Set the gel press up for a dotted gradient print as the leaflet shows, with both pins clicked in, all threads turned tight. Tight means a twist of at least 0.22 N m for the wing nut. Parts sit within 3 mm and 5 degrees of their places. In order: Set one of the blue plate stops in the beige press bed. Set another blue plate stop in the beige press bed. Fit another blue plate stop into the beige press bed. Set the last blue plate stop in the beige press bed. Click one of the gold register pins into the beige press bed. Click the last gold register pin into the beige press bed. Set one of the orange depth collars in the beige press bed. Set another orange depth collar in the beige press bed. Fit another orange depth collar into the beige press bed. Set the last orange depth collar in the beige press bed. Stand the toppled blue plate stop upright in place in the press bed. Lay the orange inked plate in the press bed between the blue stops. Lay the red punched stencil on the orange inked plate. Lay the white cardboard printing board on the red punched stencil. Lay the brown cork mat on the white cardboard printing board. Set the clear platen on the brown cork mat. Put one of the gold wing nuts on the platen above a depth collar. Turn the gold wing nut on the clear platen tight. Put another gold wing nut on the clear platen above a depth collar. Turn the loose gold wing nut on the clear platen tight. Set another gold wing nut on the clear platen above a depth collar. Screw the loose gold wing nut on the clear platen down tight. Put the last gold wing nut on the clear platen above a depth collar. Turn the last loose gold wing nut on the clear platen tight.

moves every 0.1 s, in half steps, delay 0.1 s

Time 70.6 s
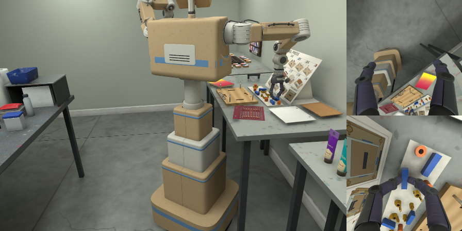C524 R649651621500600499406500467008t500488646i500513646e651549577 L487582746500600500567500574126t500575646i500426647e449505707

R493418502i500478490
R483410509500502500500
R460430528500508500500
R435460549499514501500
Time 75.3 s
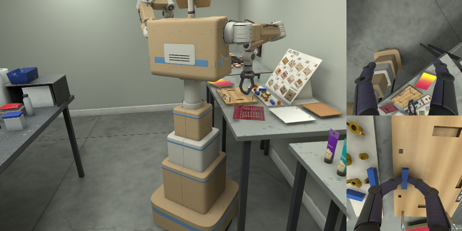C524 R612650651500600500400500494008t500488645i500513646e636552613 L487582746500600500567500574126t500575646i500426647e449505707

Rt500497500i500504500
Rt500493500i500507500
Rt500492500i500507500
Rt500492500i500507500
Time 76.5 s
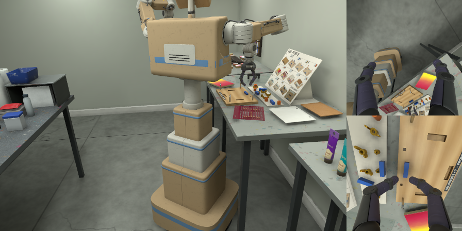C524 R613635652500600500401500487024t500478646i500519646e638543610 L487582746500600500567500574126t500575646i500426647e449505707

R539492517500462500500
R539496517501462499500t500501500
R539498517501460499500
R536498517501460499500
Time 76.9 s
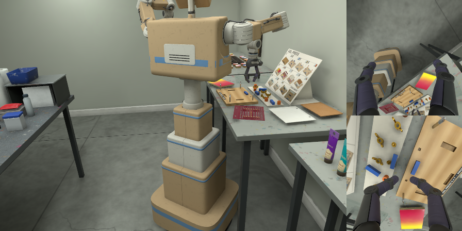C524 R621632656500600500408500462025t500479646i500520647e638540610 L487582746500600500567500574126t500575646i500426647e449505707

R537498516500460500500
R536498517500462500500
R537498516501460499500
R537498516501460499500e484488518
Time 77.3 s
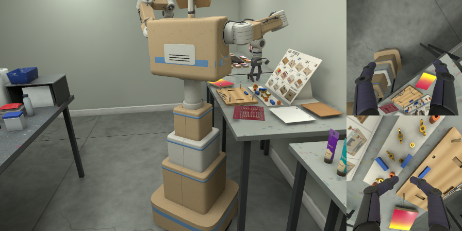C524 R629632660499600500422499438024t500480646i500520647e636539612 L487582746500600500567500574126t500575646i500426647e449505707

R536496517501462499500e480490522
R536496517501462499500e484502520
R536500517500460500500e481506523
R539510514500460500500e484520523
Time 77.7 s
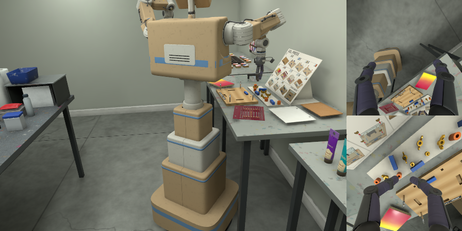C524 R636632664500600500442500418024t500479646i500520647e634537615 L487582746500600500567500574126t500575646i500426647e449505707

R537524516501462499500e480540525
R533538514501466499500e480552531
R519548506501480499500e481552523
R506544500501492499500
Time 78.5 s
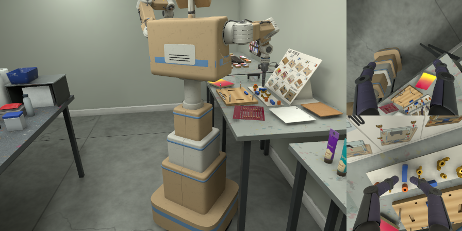C524 R645644669500600500469500405024t500479646i500520647e629548621 L487582746500600500567500574126t500575646i500426647e449505707

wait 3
R498496493
hold
hold
R498498496
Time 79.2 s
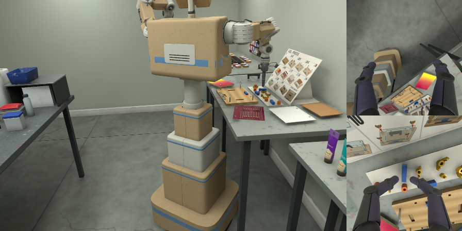C524 R645643669500600500469500405024t500479646i500520647e629548621 L487582746500600500567500574126t500575646i500426647e449505707

hold
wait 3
R501516496
R501534496
R498538496499500501500
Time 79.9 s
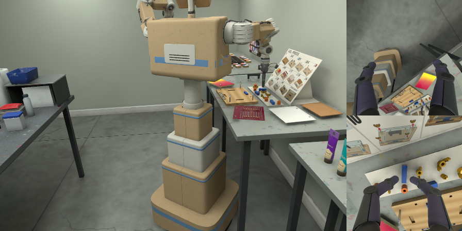C524 R645646669500600500469500405024t500479646i500520647e629549621 L487582746500600500567500574126t500575646i500426647e449505707

R498530496
R498516496
hold
R500498494
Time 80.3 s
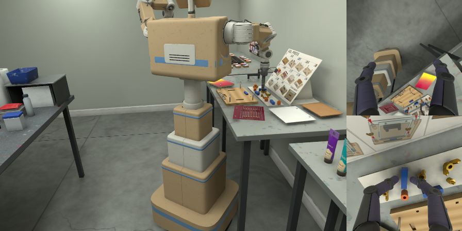C524 R645652669500600499469499405024t500479646i500520647e626555623 L487582746500600500567500574126t500575646i500426647e449505707

hold
Rt500504500i500494500
hold
Rt500504500
Rt500504500i500494499
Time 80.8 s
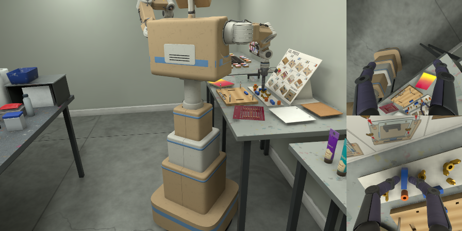C524 R645652669500600500469499405017t500483646i500516647e626555623 L487582746500600500567500574126t500575646i500426647e449505707

Rt500504500i500494499
Rt500504500i500494500
Rt500502499i500496498
Rt500508496i500488494
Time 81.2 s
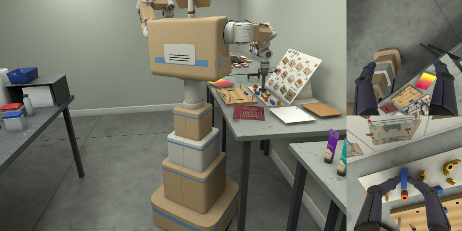C524 R645652669500600500469499405011t500485646i500513647e626555623 L487582746500600500567500574126t500575646i500426647e449505707

Rt500513494i500480490
Rt500515493i500479489
R498492496i500479490
R498470496
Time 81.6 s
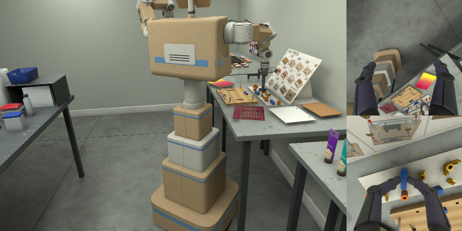C524 R645652669500600499469499405008t500486645i500511646e626555623 L487582746500600500567500574126t500575646i500426647e449505707

R497442494
R488416495501498499500e519450485
R476408497501496499500
R443430502500488500500
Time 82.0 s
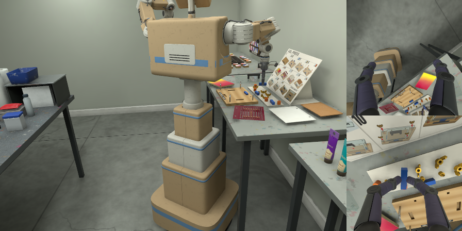C524 R644639669501600501470501405008t500487645i500511646e629547620 L487582746500600500567500574126t500575646i500426647e449505707

R410462506499482501500
R393488507499480501500
R389496509499478501500
R390498510499478501500
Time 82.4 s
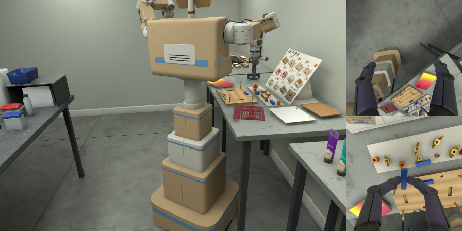C524 R626632671501600500482500402008t500487645i500511646e629541620 L487582746500600500567500574126t500575646i500426647e449505707

R390498510500478500500
R390498510501478501500
R394506508501480501500
R412530506499484501500
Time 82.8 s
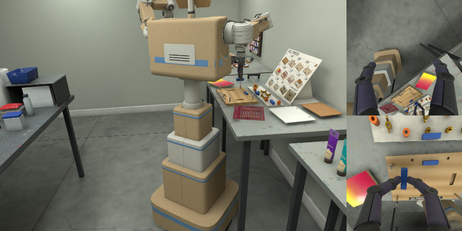C524 R603632674501600500497501400008t500487645i500511646e622541626 L487582746500600500567500574126t500575646i500426647e449505707

R436556504499488501500
R467562500
R489550498501498501500
R501528496
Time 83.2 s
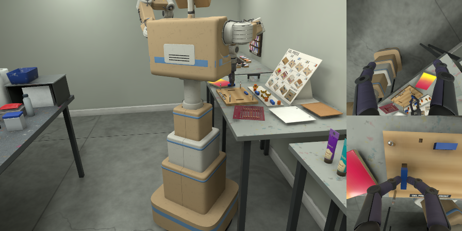C524 R591643675500600499504499400008t500487645i500511646e614547632 L487582746500600500567500574126t500575646i500426647e449505707

hold
hold
hold
hold
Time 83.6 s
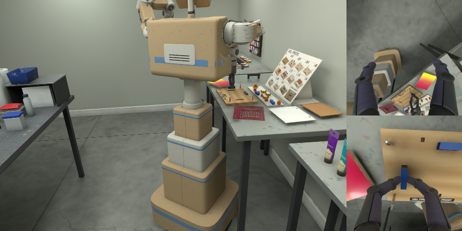C524 R592646675500600500505500400008t500487645i500511646e613550632 L487582746500600500567500574126t500575646i500426647e449505707

hold
R501496499
hold
hold
R501498496
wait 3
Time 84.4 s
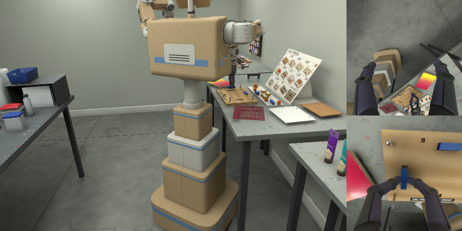C524 R592646675500600500505500400008t500487645i500511646e613550632 L487582746500600500567500574126t500575646i500426647e449505707

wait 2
R500500497
R501504496500498497500
R500508494
R500508494
R501508496
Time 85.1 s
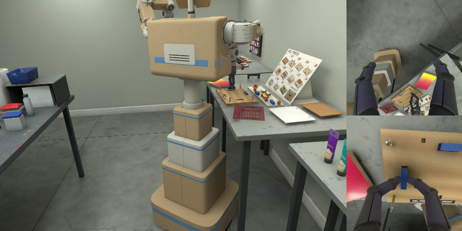C524 R592647675501600500506500400008t500487645i500511646e613551633 L487582746500600500567500574126t500575646i500426647e449505707

R501508496
R501510496
R501508496
R500508497
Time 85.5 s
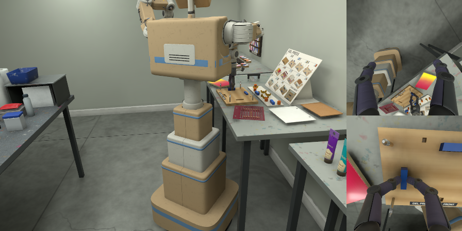C524 R592650674501600500505500400008t500487645i500511646e612552633 L487582746500600500567500574126t500575646i500426647e449505707

R500508497
R501508496
R501498496
hold
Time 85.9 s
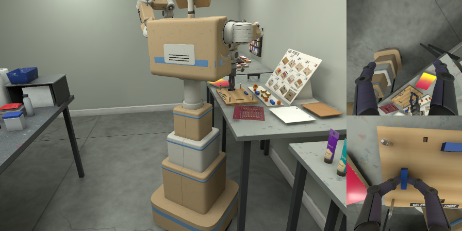C524 R592651675501600500506500400008t500487645i500511646e612553633 L487582746500600500567500574126t500575646i500426647e449505707

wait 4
Rt500510496i500485494
Rt500503499i500496499
Rt500499500i500501500
Rt500497500i500503500
Rt500495500i500507500
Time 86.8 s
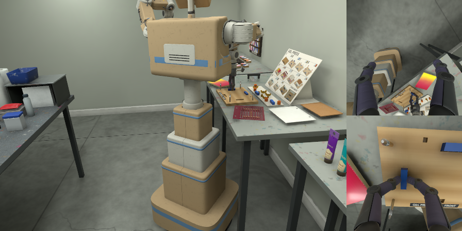C524 R592650674501600500506500400010t500485645i500512646e612553633 L487582746500600500567500574126t500575646i500426647e449505707

Rt500493500i500508500
R500498497t500492501i500509501
Rt500493501i500507501
Rt500495501i500506501
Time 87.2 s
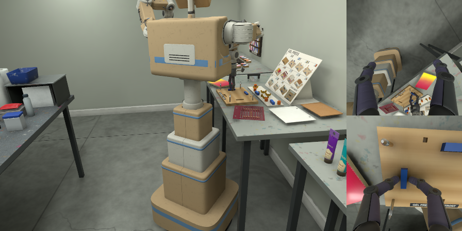C524 R592650674501600500506500400023t500480645i500519646e612553633 L487582746500600500567500574126t500575646i500426647e449505707

Rt500498500i500502500
Rt500507498i500490497
Rt500513496i500481494
Rt500516495i500477492
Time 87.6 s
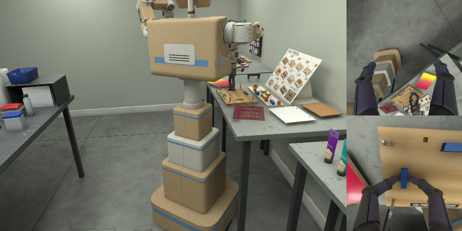C524 R592651675501600500506500400022t500479645i500518645e612553633 L487582746500600500567500574126t500575646i500426647e449505707

R500490497t500510497i500485494
R500466497t500499500i500499499
R503438494t500486502i500517503
R511414483501502501500t500477502i500527503
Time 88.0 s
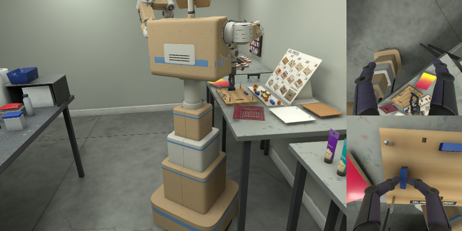C524 R592647675501600500506500400011t500483644i500511643e613551633 L487582746500600500567500574126t500575646i500426647e449505707

R520412469500502503500t500479502i500527503
R540440442499502501500e554446460
R555474417499504501500e570464442
R564494404499506501500i500503500e575480431
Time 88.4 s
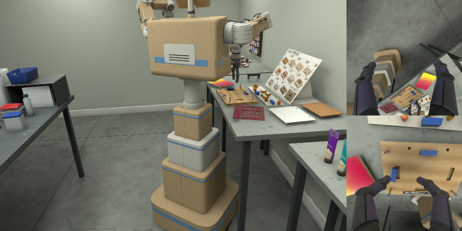C524 R598633666500600500504500400059t500461646i500537646e622540627 L487582746500600500567500574126t500575646i500426647e449505707

R564498404
R566498403497504500500
R563498406499504499500
R564498404500506500500
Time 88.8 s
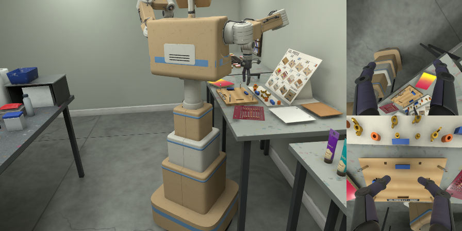C524 R611632647500600500501500400061t500461646i500539646e637537611 L487582746500600500567500574126t500575646i500426647e449505707

R563498406500506500500
R567498404
R566498405497504500500
R563500406497506500500
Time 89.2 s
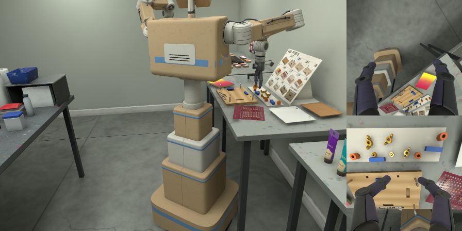C524 R625632628500600501497501400061t500461646i500539646e648537590 L487582746500600500567500574126t500575646i500426647e449505707

R560504408
R553524419500504500500
R544542435
R524550462499502499500
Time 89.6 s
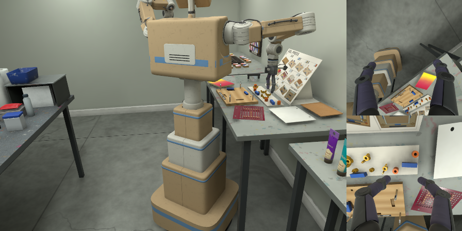C524 R636636611499600501494501400061t500461646i500539646e651540567 L487582746500600500567500574126t500575646i500426647e449505707

R509546484
R500526497
hold
R497498500
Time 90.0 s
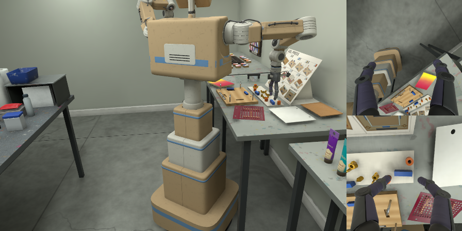C524 R639644607500600500493500400061t500461646i500539646e651545564 L488582746500600500567500574126t500575646i500426647e449505707

hold
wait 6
R497496500
hold
R497498500
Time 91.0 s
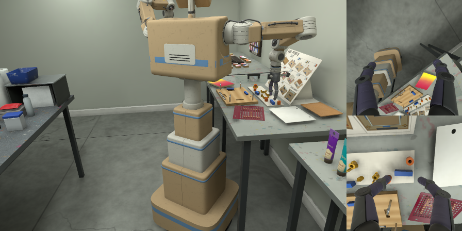C524 R639644608500600500493500400061t500461646i500539646e651545564 L487582746500600500567500574126t500575646i500426647e449505707

hold
hold
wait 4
R501514499
R501532499
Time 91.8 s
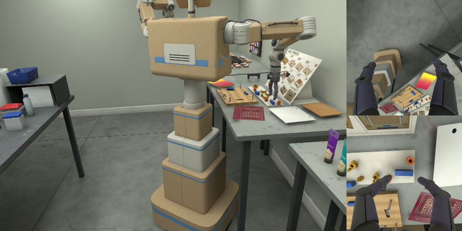C524 R639644608500600500493500400061t500461646i500539646e651545564 L487582746500600500567500574126t500575646i500426647e449505707

R501538499e500530506
R501530499e500526503
R500516497
hold
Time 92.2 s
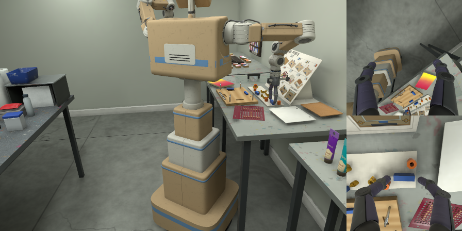C524 R639651608500600500493500400061t500461646i500539646e651550565 L487582746500600500567500574126t500575646i500426647e449505707

hold
hold
Rt500505500i500495500
hold
Rt500505500
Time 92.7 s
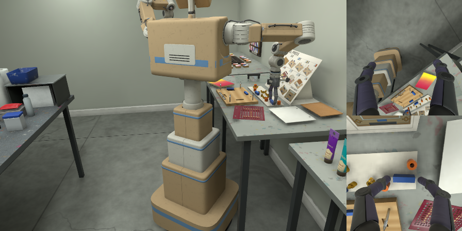C524 R639652608500600500493500400060t500461646i500538646e651551566 L487582746500600500567500574126t500575646i500426647e449505707

Rt500505500i500495500
Rt500505500i500495500
Rt500505500i500495500
Rt500501500i500499500
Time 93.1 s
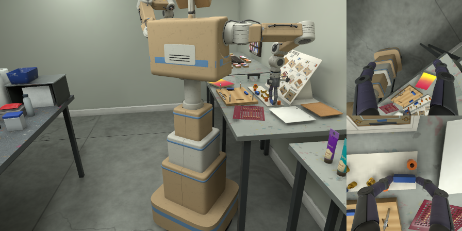C524 R639652608500600500493500400048t500468646i500533646e651551565 L487582746500600500567500574126t500575646i500426647e449505707

Rt500506498i500491498
Rt500512497i500482496
Rt500516495i500476493
R497482497
